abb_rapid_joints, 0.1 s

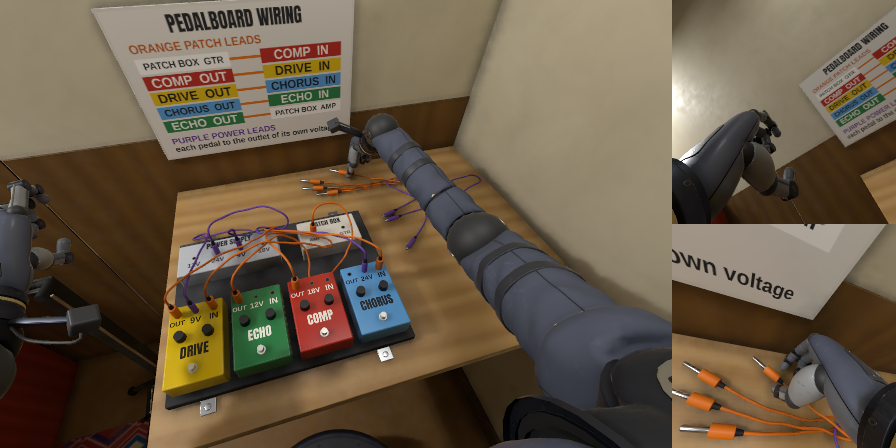R joints 56 19 -32 51 29 -60 36, 767 -250 19, 8 25 -97, 95 -32 -1, 11, tips 15 28 124, 15 65 125, 7 44 68, -10 40 61, -22 40 55. L joints -1 64 -13 139 153 49 -98, 521 285 228, 86 0 -50, -50 0 -86, 33, tips 15 -13 110, 15 -80 110, 7 -43 74, -10 -40 66, -21 -39 60. Torso joints 655. Base. Head -16 48. Camera 126 -22 545, 64 -19 -74, -28 -96 0
T_ROB_R: MoveAbsJ [56.5,19.0,-31.8,50.7,29.4,-59.7,35.7], vmax, fine, tool0;
T_ROB_R: g_MoveTo 11.5;
T_ROB_R: Set_thumb [15.2,28.0,124.0];
T_ROB_R: Set_index [15.2,65.5,125.3];
T_ROB_R: Set_middle [6.8,43.5,68.1];
T_ROB_R: Set_ring [-9.8,40.3,61.4];
T_ROB_R: Set_little [-21.7,40.1,55.3];
T_ROB_L: MoveAbsJ [-1.3,64.5,-12.8,139.2,152.7,48.7,-97.8], vmax, fine, tool0;
T_ROB_L: g_MoveTo 33.4;
T_ROB_L: Set_thumb [14.9,-13.2,109.7];
T_ROB_L: Set_index [15.2,-80.1,110.4];
T_ROB_L: Set_middle [6.6,-43.1,74.0];
T_ROB_L: Set_ring [-9.9,-40.3,66.2];
T_ROB_L: Set_little [-21.5,-38.9,59.7];
Set_torso [655.2];
Set_base [0.0,0.0,0.0];
Set_head [-16.4,48.1];

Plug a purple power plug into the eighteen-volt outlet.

T_ROB_R: MoveAbsJ [56.7,20.0,-31.4,53.9,29.5,-62.6,36.4], vmax, fine, tool0;
T_ROB_R: Set_thumb [15.3,28.3,124.0];
T_ROB_R: Set_index [15.1,65.2,124.9];
T_ROB_R: Set_middle [5.8,43.5,73.2];
T_ROB_R: Set_ring [-9.8,40.3,63.4];
T_ROB_R: Set_little [-20.9,39.6,58.6];
T_ROB_L: MoveAbsJ [-1.4,64.5,-12.8,139.2,152.7,48.8,-97.8], vmax, fine, tool0;
T_ROB_L: g_MoveTo 34.0;
T_ROB_L: Set_thumb [15.0,-13.3,109.8];
T_ROB_L: Set_index [14.7,-80.7,110.2];
T_ROB_L: Set_middle [6.6,-43.1,74.1];
T_ROB_L: Set_ring [-10.0,-40.2,65.7];
T_ROB_L: Set_little [-21.4,-39.1,59.8];
Set_head [-16.3,48.1];
